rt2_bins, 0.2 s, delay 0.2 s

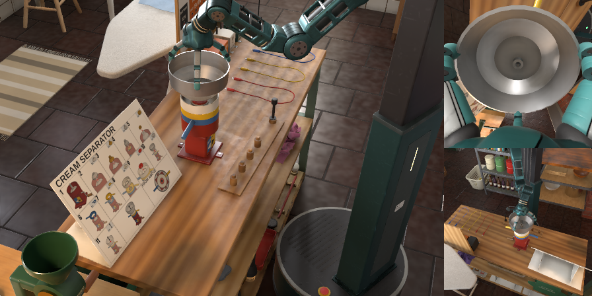R 379 427 330, 0 0 -100, -94 -33 0, 148, tips 0 -99 141, 88 51 141, -88 51 141. Base. Camera -805 1340 1290, 58 -49 -65, -64 -77 1

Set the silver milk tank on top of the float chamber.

0 128 127 124 128 128 128 0 128 128 128 128 128 128 128 128 128 128 128 128
